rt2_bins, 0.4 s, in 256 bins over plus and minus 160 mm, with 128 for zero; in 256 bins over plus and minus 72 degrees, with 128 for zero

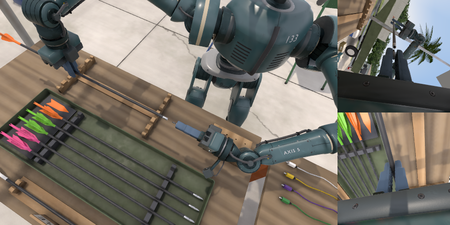R 291 -605 1017, 1 1 -100, -95 31 0, 7. L 415 -224 1021, -30 -95 0, 30 -10 95, 7. Base. Camera 664 -260 1517, -50 -1 -87, -17 98 9

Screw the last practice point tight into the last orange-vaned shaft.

0 128 128 128 128 128 128 255 126 122 129 128 128 128 255 128 128 128
